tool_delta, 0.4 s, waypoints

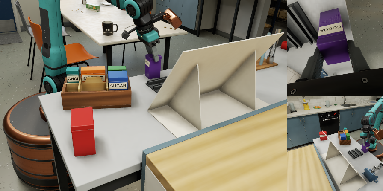R 55 390 1026, 30 95 13, -41 0 91, 42. Base. Camera 1334, 2 49 87, 100 -3 0

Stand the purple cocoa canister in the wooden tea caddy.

R497500491500500500490
